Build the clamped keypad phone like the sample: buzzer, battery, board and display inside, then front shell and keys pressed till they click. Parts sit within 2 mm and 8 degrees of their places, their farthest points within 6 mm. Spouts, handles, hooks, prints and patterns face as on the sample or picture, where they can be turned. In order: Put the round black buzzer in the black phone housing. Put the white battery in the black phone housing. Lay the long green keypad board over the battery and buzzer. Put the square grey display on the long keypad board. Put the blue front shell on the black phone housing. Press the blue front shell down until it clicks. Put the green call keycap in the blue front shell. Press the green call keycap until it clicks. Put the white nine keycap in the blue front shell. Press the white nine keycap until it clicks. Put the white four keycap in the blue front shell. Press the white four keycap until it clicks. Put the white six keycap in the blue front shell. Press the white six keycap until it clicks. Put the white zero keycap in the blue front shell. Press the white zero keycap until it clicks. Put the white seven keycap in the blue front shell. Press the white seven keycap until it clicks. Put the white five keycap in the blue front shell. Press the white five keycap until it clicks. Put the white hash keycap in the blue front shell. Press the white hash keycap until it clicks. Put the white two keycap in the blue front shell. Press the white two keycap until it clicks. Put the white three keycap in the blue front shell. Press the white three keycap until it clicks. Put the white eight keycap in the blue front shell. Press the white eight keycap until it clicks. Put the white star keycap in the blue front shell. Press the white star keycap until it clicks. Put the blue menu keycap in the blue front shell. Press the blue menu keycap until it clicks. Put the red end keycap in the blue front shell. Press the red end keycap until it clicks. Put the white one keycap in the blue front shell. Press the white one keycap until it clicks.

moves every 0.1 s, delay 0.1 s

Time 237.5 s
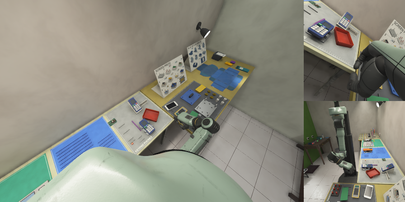C552 R552681336493599509440488579004t523539629i524573631m508553590r487548580e523663256 E540552

hold
hold
B500500501
B500500503
B500500507
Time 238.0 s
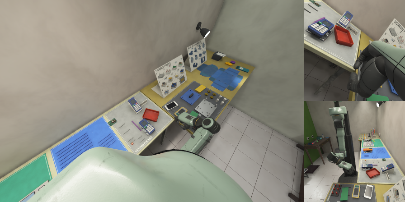C552 R552681336493599509440489579004t523540629i524573631m508553590r487548580e523663256 E540552

B500500512
B500500516
B500500519
B500500523
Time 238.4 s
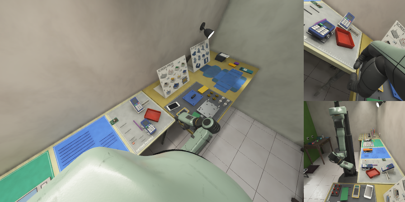C552 R552681336493599509440489579004t523539629i524573631m508553590r487548580e522663257 E540552

B500500527
B500500530
B500500533
B500500536
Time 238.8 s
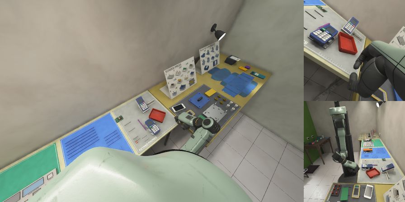C552 R552681336493599509440489579004t523540629i524573631m508553590r487548580e522663257 E540552

B500500540
B500500543
R499500501 B500500546
B500500549
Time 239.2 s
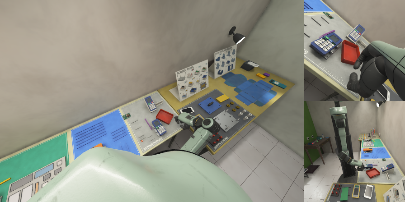C552 R552681337493599509440489579004t523540629i524573631m508553590r487548580e522663256 E540552

B500500552
B500500554
B500500557
B500500559
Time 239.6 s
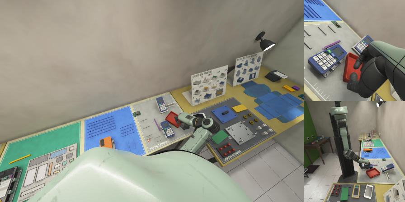C552 R552681337493599509440489579004t523539629i524573631m508553590r487548580e522663257 E540552

B500500561
B500500563
B500500565
B500500566
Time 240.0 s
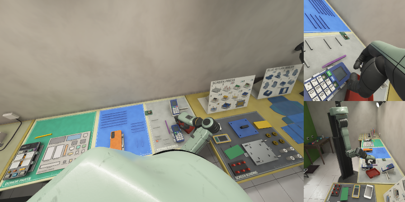C552 R552681337493599509440489579004t523539629i524573631m508553590r487548580e522663257 E540552

B500500567
B500500569
B500500570
B500500570
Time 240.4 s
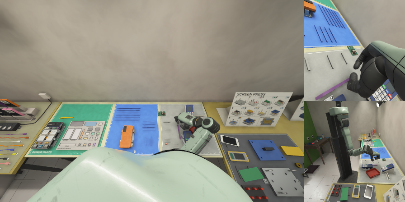C552 R552681337493599509440489579004t523540629i524573631m508553590r487548580e522663257 E540552

B500500570
B500500571
B500500572
B500500571
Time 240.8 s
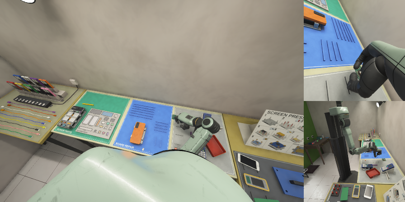C552 R552681337493599509440489579004t523539629i524573631m508553590r487548580e522663257 E540552

B500500570
B500500570
B500500570
B500500568
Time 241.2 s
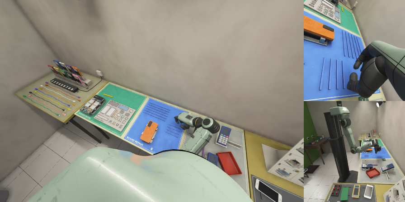C552 R552681337494599509440489579004t523540629i524573631m508553590r487548580e522663257 E540552

B500500567
B500500566
B500500565
B500500562
